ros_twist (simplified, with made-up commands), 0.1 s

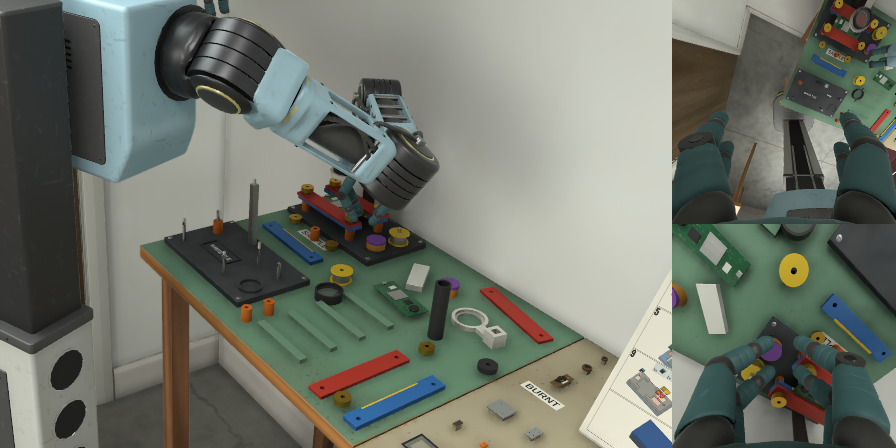R 506 -224 96, 0 1 -100, -27 96 1, 19, tips 19 -18 131, 19 18 131, -19 18 131, -19 -18 131. L 398 107 439, 0 0 -100, 0 -100 0, 112, tips 19 66 131, 19 -66 131, -19 -66 131, -19 66 131. Base. Camera -737 -825 759, 79 42 -45, 50 -86 8

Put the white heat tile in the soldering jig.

right_twist: {linear: {x: 0.006, y: -0.219, z: -0.067}, angular: {x: 0.00, y: 0.00, z: 0.00}}
right_gripper: {position: 0.020}
right_thumb: {thumb_x: 0.000, thumb_y: 0.000, thumb_z: 0.000}
right_index: {index_x: 0.000, index_y: 0.000, index_z: 0.000}
right_middle: {middle_x: 0.000, middle_y: 0.000, middle_z: 0.000}
right_ring: {ring_x: 0.000, ring_y: 0.000, ring_z: 0.000}
left_twist: {linear: {x: -0.001, y: -0.003, z: 0.000}, angular: {x: 0.00, y: 0.00, z: 0.00}}
left_gripper: {position: 0.112}
left_thumb: {thumb_x: 0.000, thumb_y: 0.000, thumb_z: 0.000}
left_index: {index_x: 0.000, index_y: 0.000, index_z: 0.000}
left_middle: {middle_x: 0.000, middle_y: 0.000, middle_z: 0.000}
left_ring: {ring_x: 0.000, ring_y: 0.000, ring_z: 0.000}
cmd_vel: {linear: {x: 0.000, y: 0.000}, angular: {z: 0.00}}
